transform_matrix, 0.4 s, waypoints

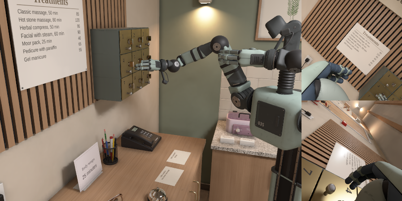R 545 -475 500, 84 -54 -12, 54 77 34, 31, tips 13 17 105, 20 62 106, 5 61 105, -8 34 55. L 411 51 625, -8 -100 3, -100 9 4, 81, tips 13 10 103, 18 -89 104, 3 -89 105, -11 -90 102. Camera 1079 766 726, -42 -86 -28, -90 44 0
right matrix: 0.094 0.541 0.836 0.545 0.349 0.768 -0.537 -0.475 -0.932 0.342 -0.117 0.500; gripper: 0.031; thumb: 0.013 0.017 0.105; index: 0.020 0.062 0.106; middle: 0.005 0.061 0.105; ring: -0.008 0.034 0.055
left matrix: 0.041 -0.996 -0.085 0.411 0.028 0.086 -0.996 0.051 0.999 0.039 0.031 0.625; gripper: 0.081; thumb: 0.013 0.010 0.103; index: 0.018 -0.089 0.104; middle: 0.003 -0.089 0.105; ring: -0.011 -0.090 0.102

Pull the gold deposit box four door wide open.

right matrix: 0.421 0.372 0.827 0.571 0.542 0.628 -0.558 -0.473 -0.727 0.684 0.063 0.479; gripper: 0.028; thumb: 0.013 0.019 0.105; index: 0.020 0.060 0.106; middle: 0.005 0.059 0.105
left matrix: 0.042 -0.996 -0.085 0.413 0.027 0.086 -0.996 0.047 0.999 0.040 0.030 0.624
